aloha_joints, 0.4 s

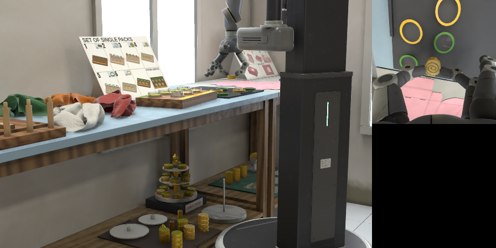R joints 2 44 -11 101 3 42 -70, 608 -100 80, 1 0 -100, 79 62 1, 30, tips 0 -31 158, 30 111 168, 0 23 160, -30 113 166. Torso joints 793. Base. Camera -1517 1248 277, 87 -45 -17, -46 -89 -1
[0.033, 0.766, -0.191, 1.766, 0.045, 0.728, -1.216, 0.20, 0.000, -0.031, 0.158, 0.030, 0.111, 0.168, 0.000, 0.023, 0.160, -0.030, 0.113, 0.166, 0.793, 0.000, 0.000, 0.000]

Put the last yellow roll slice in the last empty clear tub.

[-0.008, 0.621, -0.066, 1.982, -0.083, 0.627, -1.463, 0.10, 0.000, -0.028, 0.157, 0.030, 0.105, 0.171, 0.000, 0.018, 0.159, -0.030, 0.111, 0.168, 0.794, 0.000, 0.000, 0.000]
